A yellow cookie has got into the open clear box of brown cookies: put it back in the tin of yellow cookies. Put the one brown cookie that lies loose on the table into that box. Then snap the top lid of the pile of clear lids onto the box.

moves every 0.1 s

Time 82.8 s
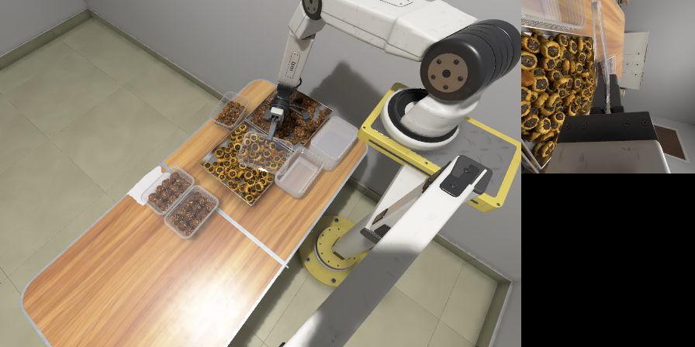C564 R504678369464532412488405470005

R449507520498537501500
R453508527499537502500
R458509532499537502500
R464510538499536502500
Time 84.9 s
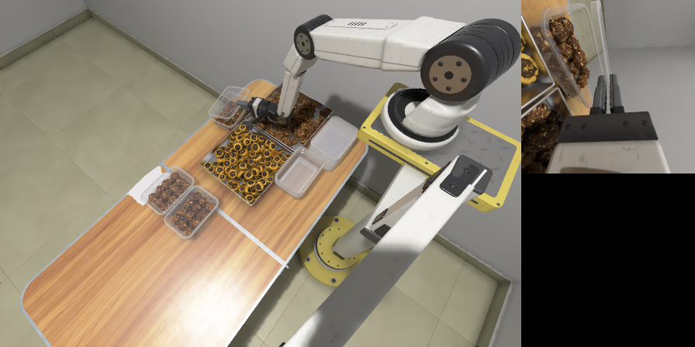C564 R477692421413522544480403510005

R496511500
R497512499
R500510499
R503506498
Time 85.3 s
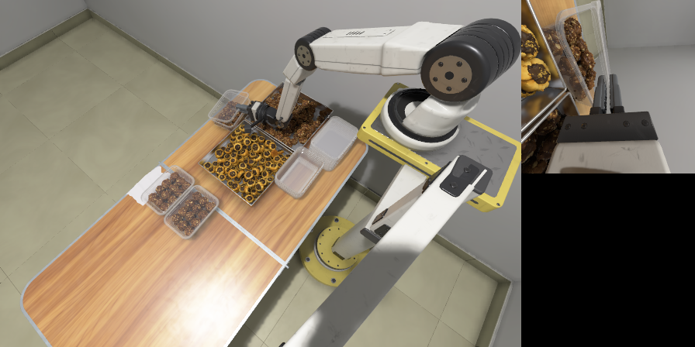C564 R477697421413522545481402510005

R504502498
hold
R501500500500500500511
R500499500500500499500
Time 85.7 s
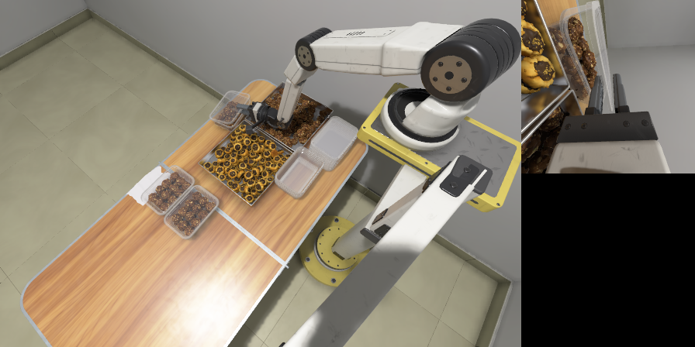C564 R478697420413522545481402510016

R500498500500500498500
R500499500498500496500
R501502500497500494500
R502504499496500493500
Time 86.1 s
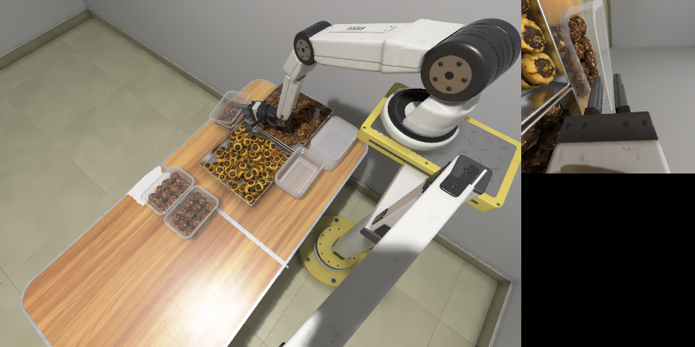C564 R478697420415529544474404513016

R503503498496500492500
R504503498496500492500
R505503498496500492500
R507504497497500494500
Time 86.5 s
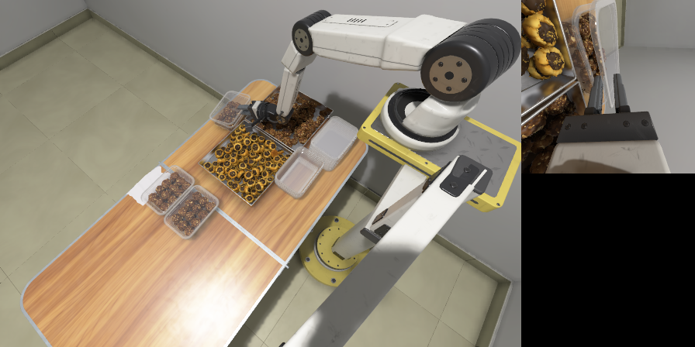C564 R480698420419541542464409519016

R507504496498500496500
R507504496
R506501497500500499497
R502495500498500495497
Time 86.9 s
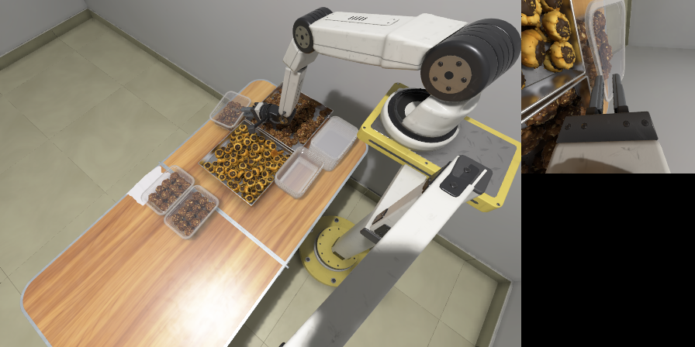C564 R483699418420544541460410520013

R495488503495500490495
R484490508492500485500
R476496513490500481494
R473500514490499481500
